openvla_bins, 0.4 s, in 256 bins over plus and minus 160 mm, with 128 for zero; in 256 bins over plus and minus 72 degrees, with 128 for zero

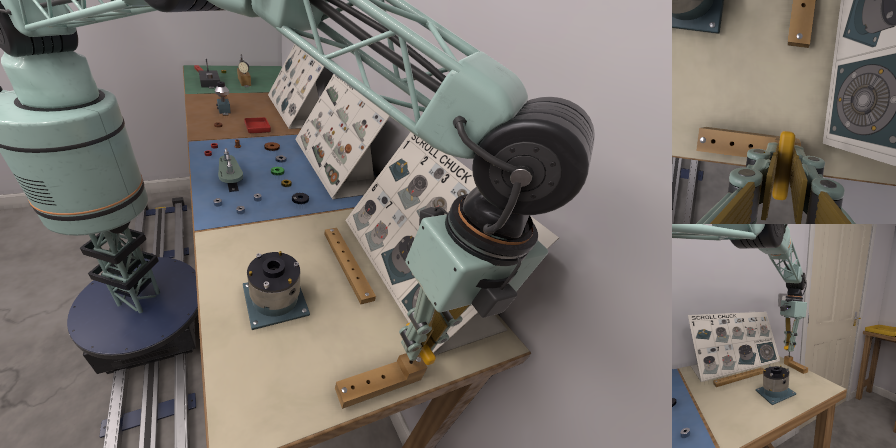R 133 187 516, -13 74 66, 93 -13 33, 14. Base. Camera 1419, 9 -78 -62

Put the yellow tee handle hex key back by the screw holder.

128 131 130 128 128 128 16 128 128 128
